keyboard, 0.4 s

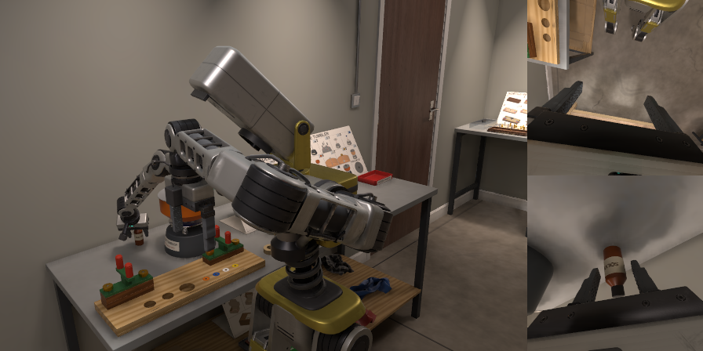R -521 727 1517, -6 81 58, -100 0 -10, 55. L -157 381 787, 0 100 0, 66 0 -75, 110. Base. Camera 773, -1 31 95, 100 3 0

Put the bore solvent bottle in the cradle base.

R> x33
